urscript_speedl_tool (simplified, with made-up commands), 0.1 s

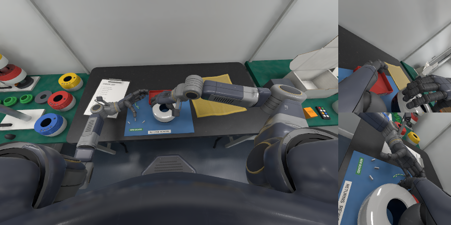R -26 523 295, -1 100 -1, -93 0 37, 96, tips 16 -21 119, 22 115 119, 4 116 120, -13 114 118, -28 107 101. L -140 524 334, 95 4 -30, -30 0 -96, 96, tips 15 36 106, 21 -129 107, 4 -131 108, -13 -131 105, -30 -123 86. Base. Head -3 62. Camera 1370, 0 88 47, 100 0 0

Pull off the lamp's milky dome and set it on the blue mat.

right: speedl(in_tool([0.000, 0.006, -0.075, 0.01, 0.00, -0.09]), a=5)
right: rq_move(0)
right: set_thumb([0.000, 0.000, 0.000])
right: set_index([0.000, 0.000, 0.000])
right: set_middle([0.000, 0.000, 0.000])
right: set_ring([0.000, 0.000, 0.000])
right: set_little([0.000, 0.000, 0.000])
left: speedl(in_tool([0.000, 0.000, 0.000, 0.00, 0.00, 0.00]), a=5)
left: rq_move(0)
left: set_thumb([0.000, 0.000, 0.000])
left: set_index([0.000, 0.000, 0.000])
left: set_middle([0.000, 0.000, 0.000])
left: set_ring([0.000, 0.000, 0.000])
left: set_little([0.000, 0.000, 0.000])
set_base([0.000, 0.000, 0.00])
set_head([0.00, 0.00])
